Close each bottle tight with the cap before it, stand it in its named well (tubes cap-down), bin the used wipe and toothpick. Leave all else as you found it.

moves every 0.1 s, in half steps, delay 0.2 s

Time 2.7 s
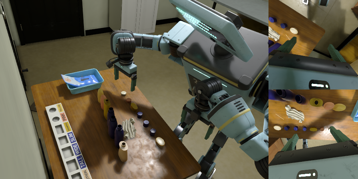C539 R499677474500600500432500573110e490649546 L573678406501600501568500427110e618646348

hold
hold
hold
hold
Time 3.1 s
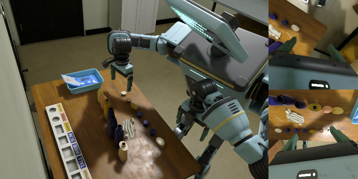C539 R498677474500600500432500573110e489649546 L572678406500600500568500426110e615646347

hold
hold
R509532491498502502500e502498504 L490508499506494503500e510494495
R520564478497504506500e502508500 L473518494515486505500e521496490
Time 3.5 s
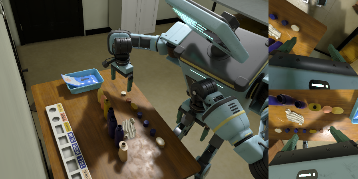C539 R498677474500600500432500573110e489649546 L572678406500600500568500426110e615646347

R536568460495506513500e494526474 L451534491527472510500e531522489
R555556445492508517461 L430548486537460513460
R568548433488510519500e484540417 L418558484549452511460
R573540427486510521500e480522399 L410560482555450509460
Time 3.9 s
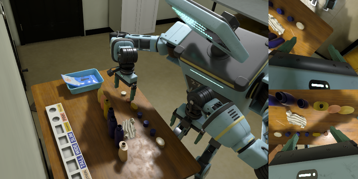C539 R503688468493600497435498576110e488651544 L564683405495599514578513438110e619647345

R575536425486510521500e483506381 L404562481559448505468
R575536425484510522500e491498366 L404562481560450500500
R577536424484510522500e500490353 L406560481564454496500
R577536426484510520500e516486346 L408558481566458492500
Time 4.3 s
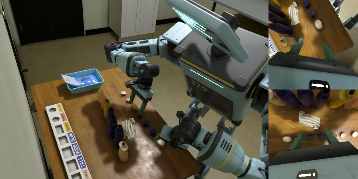C539 R519697452478597488441496581071e484657522 L544696401479586547592533481064e626663346

R574534431486510517500e530480351 L412554480563464488500
R570532435485510515500e543478359 L418550482559468486500
R563528442485508515500e550474373 L426544485553474487500
R556524451487506513500e554472392 L439536488547482488500
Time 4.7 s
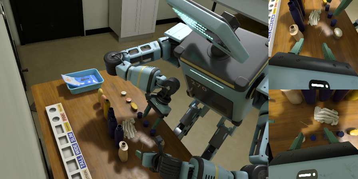C539 R535705437462590480447497585071e487654489 L525708396468559574594524522064e621677354

R548520455489504511500e556470408 L445528489541486490500
R539516464493504507500e550472429 L459522492531488493500
R528512477494502505500e540476450 L474518496522492494500
R513504489e518484478 L488506499
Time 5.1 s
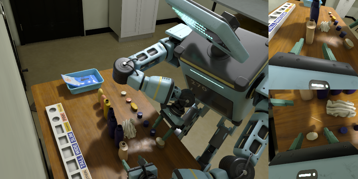C539 R546710426452584474451499587071e499648464 L512716393461536585592505540064e608683366

hold
R500500500500500500500 L500500500500500500500
hold
hold
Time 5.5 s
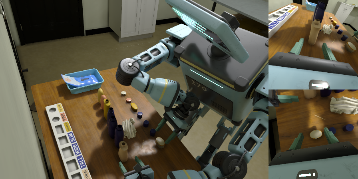C539 R548711424451583473452500588071e504645458 L510717393460531586591500542064e603683370

R499508506 L495498507500502500500
R495518511 L487498515
R497532508 L483498532500502498500
R498544502 L480500542
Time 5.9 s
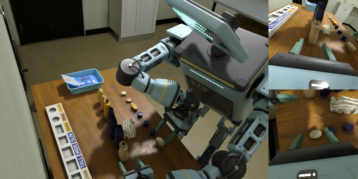C539 R548713425451583473452500588071e504646458 L509717395461531587591500541064e601682371

R500548500e508524497 L478500548
R500542500500500500460 L478498546500500502460
R502528500500500500460 L483500536500500502460
R502518500500500498460 L490500523500500500460
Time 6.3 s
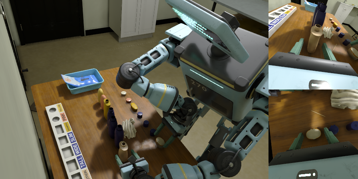C539 R548722426451583473452500588071e504650458 L505717403461531587591500541064e599683374

R500508500500500500460 L495500509500500498460
R500508500500500498490 L498500502500500500490
R500508500500500498490 L500500500500500500490
R500508500502500498490 L500502500500500500490
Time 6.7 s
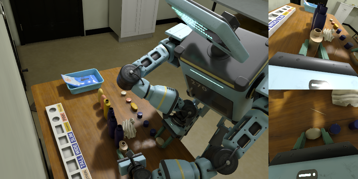C539 R548724426450583473452500588052e505653458 L503717407462531587591500541032e597683377

hold
R500504500
R500492500 L500500498
R498474498
R487444493e487462507
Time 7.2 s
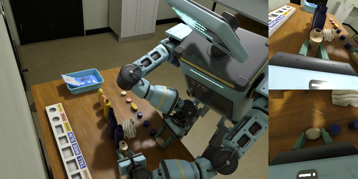C539 R548724426451583473452500588052e505653458 L503717407462531587591500540031e598684377

R477426490500502500500e477444514
R458416482e470434527
R441416471500504500500e466434539
R429422467500504500500e462438550
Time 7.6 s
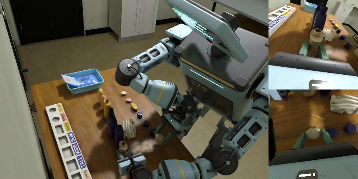C539 R545711424451583474453500588052e500642462 L503717407462531587591500541031e598684377

R422436463500504500500e468448549
R422460463500504500500e476468542
R422480463500504500500e481480536
R422492461500504500500
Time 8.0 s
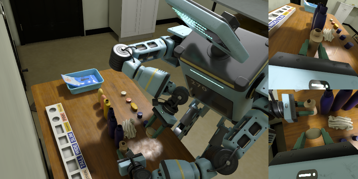C539 R531697417451583475455500589052e495632470 L503717407462531587591500541031e598683377

R422498463
R429502467500504500500
R437500470
R456500478498502500500e498496504
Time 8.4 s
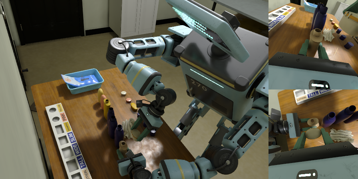C539 R514695409450583477457500590052e491630477 L503717407462531587591500541031e597683377

R471500487
hold
hold
hold
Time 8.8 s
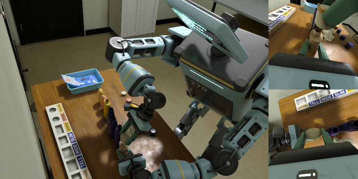C539 R504695404449583477459500591052e490630479 L503717407461531587591500541031e598684376

hold
R500500500
R498504500
R498508502
R498514504
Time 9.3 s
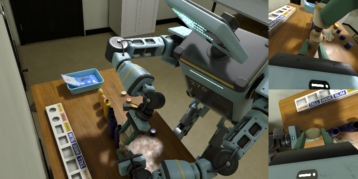C539 R503695404449583477459500591052e490630479 L503717407462531587591500541031e598684376

R500520504
R500524502
R500524498
R500524498
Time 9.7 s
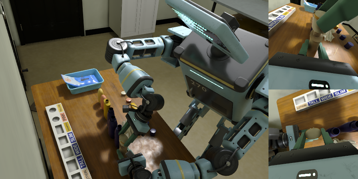C539 R503698405449583477459500591052e490632479 L503717407462531587591500541031e598684376

R498522500
R496518500
R496518498
R494524499
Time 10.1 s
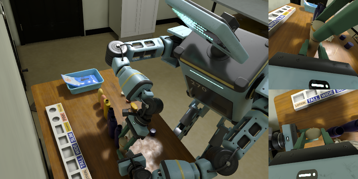C539 R503703405449583477459500591052e490635479 L503717407461531587591499541031e598684376

R494530499
R494532499
hold
hold
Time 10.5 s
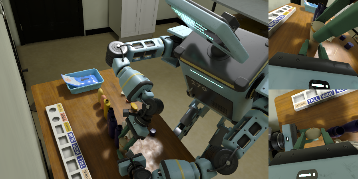C539 R503703405448582476459501591053e490636478 L503717407461531587591499541031e597684377

R494526499
hold
R494522499
R496514500
R498506500502500498500e502494498
R500500500
R500496500
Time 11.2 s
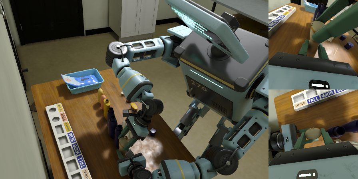C539 R503703404449582476459501591052e490636478 L503717407461531587591499541031e598684376

hold
R500496500
hold
hold
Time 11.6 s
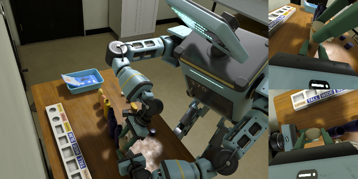C539 R503703405449583477459500591052e490635478 L503717407461531587591499541031e598684376

L500502500498500500533
hold
hold
hold
hold
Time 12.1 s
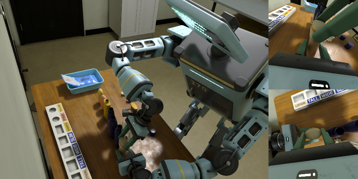C539 R503703404449583477459500591052e490635478 L503717407461531587591500541048e598684376

hold
R502492500
R502480500
R500458500
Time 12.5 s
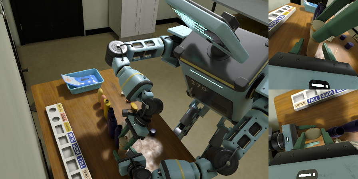C539 R503703405449583477459500591052e490635478 L503717407461531587591500541064e598684376

R498434500
R489428493e501456508
R472438479
R450460460502498500500
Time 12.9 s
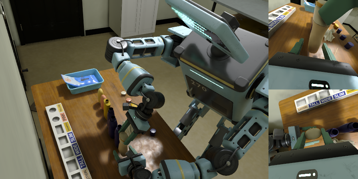C539 R503692404449583477459500591052e490631480 L503717407461531587591500541064e598684376

R428482444500496498500
R413496434e508506481
R407502430500496500500e513512471
R407502428500494500500e518516460
